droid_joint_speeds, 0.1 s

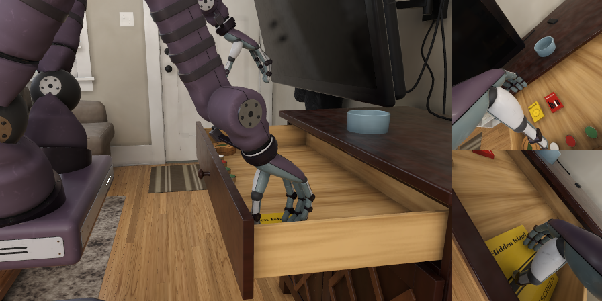R joints -29 29 -23 131 -17 -8 -2, 541 -149 31, -5 -2 -100, 90 43 -6, 60, tips 15 5 140, 21 80 141, 3 80 140, -12 81 136, -27 83 121. L joints 2 2 1 111 -30 31 12, 587 337 277, 0 0 -100, -100 0 0, 114, tips 15 24 137, 21 -109 141, 4 -109 140, -13 -110 136, -28 -111 118. Torso joints 334. Camera 346 -810 347, 15 96 -24, 99 -16 -1

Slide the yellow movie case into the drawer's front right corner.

[0.00, 0.00, 0.00, 0.00, 0.00, 0.00, 0.00, 0.48, 0.000, 0.000, 0.000, 0.007, -0.010, -0.006, 0.000, 0.000, 0.000, 0.000, 0.000, 0.000, 0.000, 0.000, 0.000, 0.00, 0.00, 0.00, 0.00, 0.00, 0.00, 0.00, 0.00, 0.000, 0.000, 0.000, 0.000, 0.000, 0.000, 0.000, 0.000, 0.000, 0.000, 0.000, 0.000, 0.000, 0.000, 0.000, 0.000]
